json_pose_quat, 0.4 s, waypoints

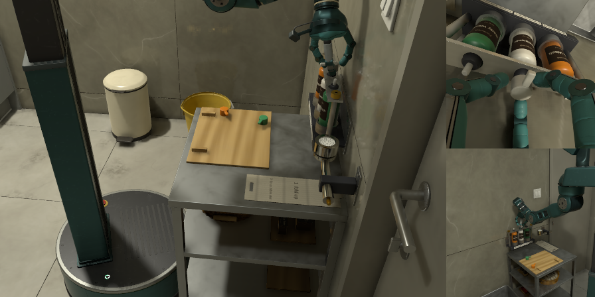R 617 -294 249, 28 -2 -96, 50 86 12, 35, tips 0 -26 152, 23 13 152, -22 13 151. Base. Camera 53 -1251 773, 21 77 -60, 97 -26 1
{"arm": {"position": [0.617, -0.294, 0.249], "rotation": [0.138, 0.266, 0.954, 0.027], "gripper": 0.035, "thumb": [0.000, -0.026, 0.152], "index": [0.023, 0.013, 0.152], "middle": [-0.022, 0.013, 0.151]}, "base": [0.000, 0.000, 0.000]}

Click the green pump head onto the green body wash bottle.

{"arm": {"position": [0.618, -0.295, 0.257], "rotation": [0.168, 0.263, 0.950, 0.025], "gripper": 0.040, "thumb": [0.000, -0.029, 0.153], "index": [0.026, 0.014, 0.152], "middle": [-0.025, 0.014, 0.152]}, "base": [0.000, 0.000, 0.001]}
